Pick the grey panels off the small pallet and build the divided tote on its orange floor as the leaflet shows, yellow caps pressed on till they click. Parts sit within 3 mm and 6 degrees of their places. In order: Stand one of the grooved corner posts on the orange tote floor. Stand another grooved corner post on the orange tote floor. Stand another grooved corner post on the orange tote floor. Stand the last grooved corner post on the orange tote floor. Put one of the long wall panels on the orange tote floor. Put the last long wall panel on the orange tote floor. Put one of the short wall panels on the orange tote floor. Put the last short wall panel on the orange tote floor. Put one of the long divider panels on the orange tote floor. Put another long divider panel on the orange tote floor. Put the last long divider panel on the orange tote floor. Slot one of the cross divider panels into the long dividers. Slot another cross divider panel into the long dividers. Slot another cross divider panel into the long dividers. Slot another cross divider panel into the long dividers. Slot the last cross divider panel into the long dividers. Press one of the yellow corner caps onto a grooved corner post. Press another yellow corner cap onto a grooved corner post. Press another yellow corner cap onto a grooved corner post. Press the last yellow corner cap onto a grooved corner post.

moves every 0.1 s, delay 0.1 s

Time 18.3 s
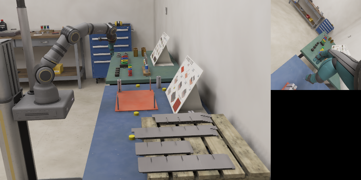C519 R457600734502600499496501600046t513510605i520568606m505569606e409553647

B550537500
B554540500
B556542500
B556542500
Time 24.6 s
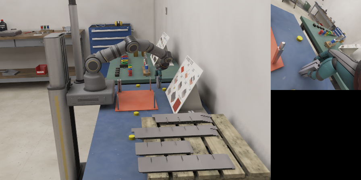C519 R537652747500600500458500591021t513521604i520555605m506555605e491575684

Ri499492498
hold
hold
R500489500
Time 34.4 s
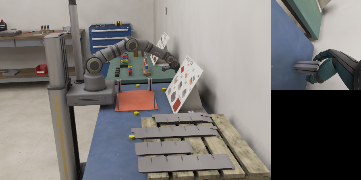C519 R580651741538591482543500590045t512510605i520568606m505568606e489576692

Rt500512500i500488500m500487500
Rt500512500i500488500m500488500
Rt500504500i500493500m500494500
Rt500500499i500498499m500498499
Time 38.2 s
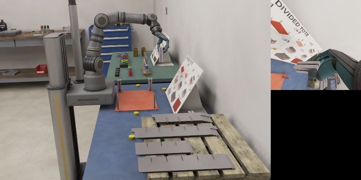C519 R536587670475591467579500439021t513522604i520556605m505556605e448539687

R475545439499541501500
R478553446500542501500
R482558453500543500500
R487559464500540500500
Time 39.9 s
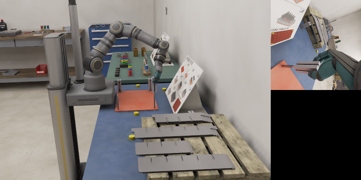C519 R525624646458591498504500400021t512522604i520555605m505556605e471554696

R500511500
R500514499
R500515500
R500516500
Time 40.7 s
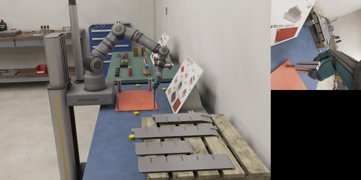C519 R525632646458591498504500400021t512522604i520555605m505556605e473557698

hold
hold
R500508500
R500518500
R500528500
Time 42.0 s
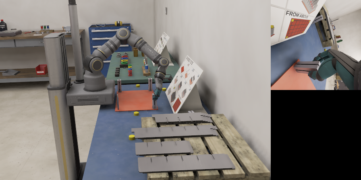C519 R525650646458591498504500400022t512521604i520556605m505556605e479565700

Rt501498500i500502500m500502500
Rt501498500i500502500m500502500
Rt501494500i500506500m500506500
Rt500493500i500509500m500508500
Rt500494500i500507500
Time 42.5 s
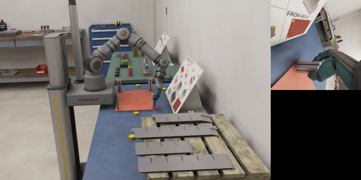C519 R525650646459591498504500400029t512518604i520560605m505560606e480565700

hold
hold
hold
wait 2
R500491500
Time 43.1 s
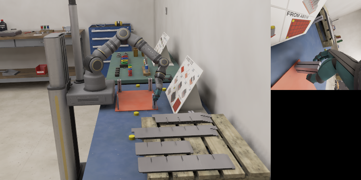C519 R525650646459591498504500400041t512512604i520566605m505567606e480565700

R500480500t501498500i500502500m500502500
R500464500
R500452499
R500441499
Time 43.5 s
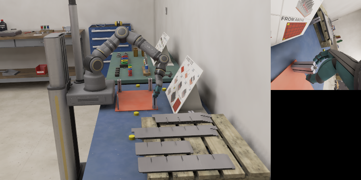C519 R525643646459591498504500400044t513511604i520568605m505568606e478562699

R500436499t500499500
R500433500
R500433499
R500435499
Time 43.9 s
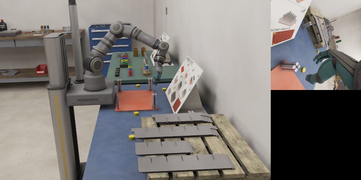C519 R525622646459591499505500400045t513510604i520568605m505568606e471554697

R500439499
R499451499
R500464500
R500479500
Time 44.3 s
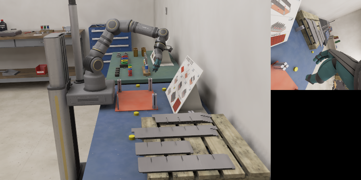C519 R525604646459591499504500400045t513510604i520568605m505568606e466549693

hold
R500496499
hold
hold
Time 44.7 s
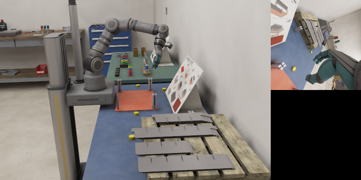C519 R525600646459591498504500400045t513510604i520568605m505568606e465548692

hold
B499498500
B497491500
B494480500
B491469500
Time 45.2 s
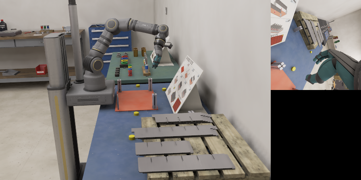C519 R525600645459591498504500400045t513510604i520568605m505568606e465548691

B488459500
B485451501
B483444501
B481439500
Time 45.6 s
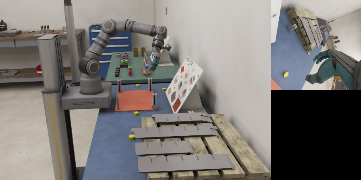C519 R521600629459591498504500400045t513510604i520568605m505568606e461548675

B480436500
B480434501
B480434501
B481436500
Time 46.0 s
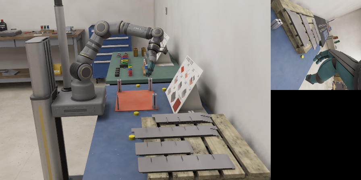C519 R514600602459591498505500400045t513510604i520568605m505568606e454548648

B482440500
B483446501
B485454501
B488462500
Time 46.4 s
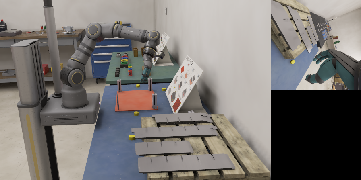C519 R507600576459591498505500400045t513510604i520568605m505568606e447548622

B492472500
B495483500
B498493500
hold
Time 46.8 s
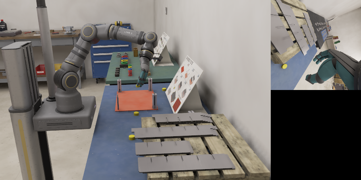C519 R504600563459591499505501400045t513510604i520568605m505568606e444548610

hold
hold
hold
R507500501501495499500
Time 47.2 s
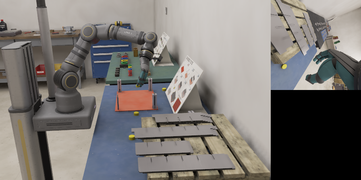C519 R504600563459591498505500400045t513510604i520568605m505568606e444548609

R515500504502489498500
R528502507505481496500
R539504510506473494500
R550509513508465492500
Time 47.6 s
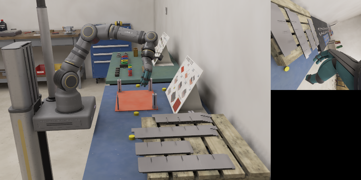C519 R510600565461592496518503402045t513510604i520568605m505568606e444548609

R557515516509459491500
R562521517510455490500
R564528518511453490500
R565534517511453490500
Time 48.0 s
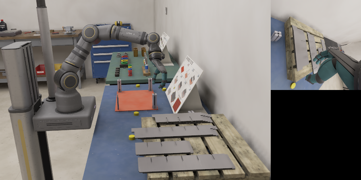C519 R528605570473596490559509420046t513510604i520568605m505568606e446549607

R564539517511454489500
R563544516511455489500
R560546514511457489500
R555546512510461490500
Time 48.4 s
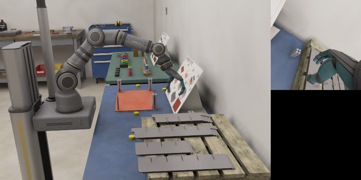C519 R549618575487599492592509461046t513510604i520568605m505568606e453552601

R549543510509466491500
R538534508507473492500
R528525505506480494500
R516514503
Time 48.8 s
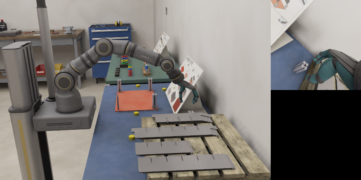C519 R565632579498600498600502499046t513510604i520568605m505568606e465564587

hold
R503502500501498498500
hold
hold
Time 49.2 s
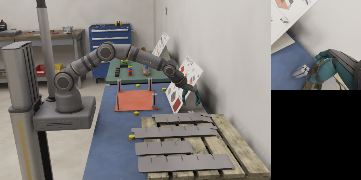C519 R567634580500600500600500504046t513510604i520568605m505568606e466566585

hold
R501506500500498500500
R502513501500497501500
R503519501500496501500
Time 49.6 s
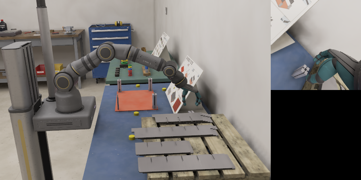C519 R568636580500600500600500506046t513510604i520568605m505568606e467567585

R503522501500495500500
R503523500500495500500
R503524499
R502524500
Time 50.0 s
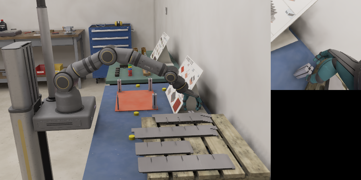C519 R569642580500600500599500511046t513510604i520568605m505568606e469571583

R501524500
R500522500
R500519499
R500513499
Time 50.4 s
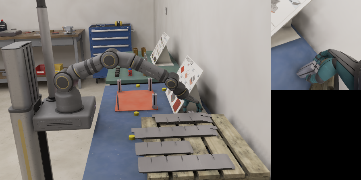C519 R569650580500600500599500511046t513510604i520568605m505568606e471575582

hold
R500502500
Rt500503500i500497500m500497500
Rt500509500i500492500m500491500
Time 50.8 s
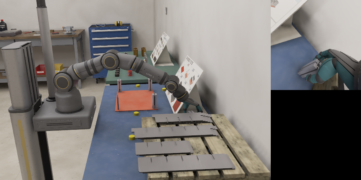C519 R569652580500600500599500511046t513510604i520568605m505568606e471576582

Rt500512500i500488500m500487500
Rt500511500i500488500m500488500
Rt500509500i500494500m500494500
Rt500499500i499499500m500499499
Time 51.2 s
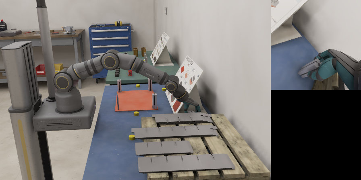C519 R569652580500600500599500511023t513520605i520556606m505556606e471576582

Rt500503499i499498499m500497498
Rt501509497i499495498m500495497
Rt501513497m500494498
Rt501512497
Rt501513497i499494499m499493498
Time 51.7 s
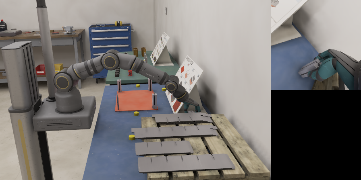C519 R569653580500600500599500511022t513521604i520556605m506555605e471576582

Ri499493499
hold
hold
hold
R499489500
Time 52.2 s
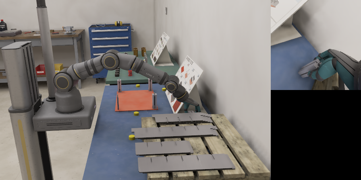C519 R569652580500600500599500511021t513521604i520555606m505555605e471576582

R500478500
R500463500
R500452499
R500445499500499500500
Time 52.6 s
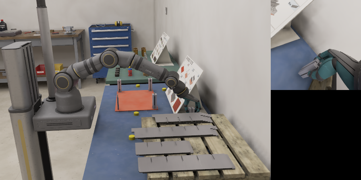C519 R569645580500600500599500511021t513521604i520555606m505555605e470574582

R497443501500497500500
R487448507500487500500
R475455515500476500500t500513496
R459467525500470500500
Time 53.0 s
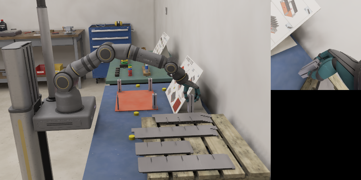C519 R566626582500600500598500522021t513521604i520555606m505555605e465564582

R447476534500469500500
R438484540500471500500
R434489543501473501500
R432493543501476501500
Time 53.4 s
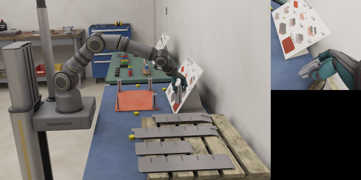C519 R548620593501600500585500552021t512521604i520555606m505555605e452551579

R432495543500478501500
R432497543500479501500
R433498543500479501500
R433499542500480501500
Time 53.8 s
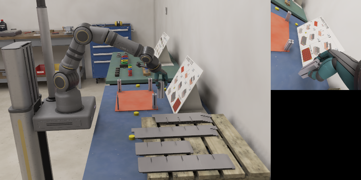C519 R529618606501600500572500569021t512521604i520555606m505555605e441544581

R433500542500480501500
R433501542500480501500
R433502543500479501500
R433502542501479501500
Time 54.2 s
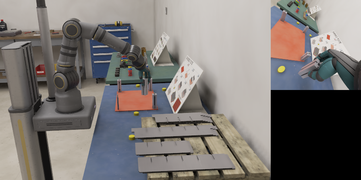C519 R508618619501600499555500583021t512521604i520555606m505555605e427538587

R433503542501478501500
R433504542500476501500
R434506541500473501500
R441508536500471501500
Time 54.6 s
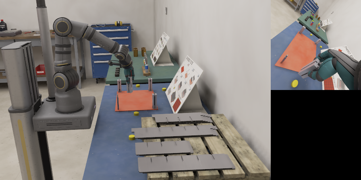C519 R487619633501600500533500594021t512521604i520555606m505555605e414536594

R451509530501470501500
R467508520501474501500
R480507512500480501500
R491504505500488501500
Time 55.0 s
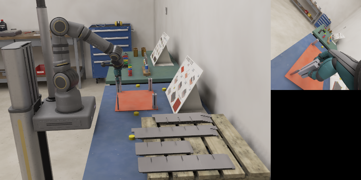C519 R471622643501600500500500600021t512521604i520555606m505555605e409536596

hold
hold
hold
hold
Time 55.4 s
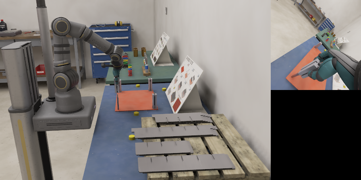C519 R470623644500600500495500600021t512521604i520555606m505555605e411536595

hold
hold
R501500500
Rt500513497m500494498
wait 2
R501503499501500501500
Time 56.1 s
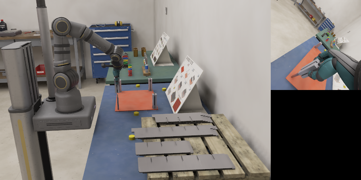C519 R470623644500600500495500600021t512521604i520555606m505555605e411536595

R502508499501500503500
R502511499
R502512500501499502500
R501514500
